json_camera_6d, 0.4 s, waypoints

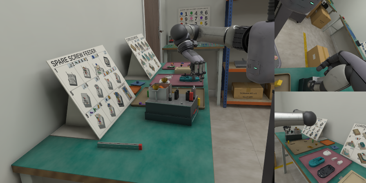R 238 -53 893, 7 96 29, 46 22 -86, 15, tips 12 20 105, 13 59 106, 6 36 63, -8 34 55. Base. Camera 369, -6 -95 -30
{"arm": {"position": [0.238, -0.053, 0.893], "rotation": [0.883, -0.192, 0.427, 0.463, 0.222, -0.858], "gripper": 0.015, "thumb": [0.012, 0.020, 0.105], "index": [0.013, 0.059, 0.106], "middle": [0.006, 0.036, 0.063], "ring": [-0.008, 0.034, 0.055]}, "base": [0.000, 0.000, 0.000]}

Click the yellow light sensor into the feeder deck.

{"arm": {"position": [0.257, -0.015, 0.940], "rotation": [0.672, -0.261, 0.693, 0.738, 0.160, -0.655], "gripper": 0.015, "thumb": [0.013, 0.020, 0.105], "index": [0.012, 0.059, 0.106], "middle": [0.005, 0.036, 0.062], "ring": [-0.008, 0.034, 0.055]}, "base": [0.000, 0.000, 0.000]}
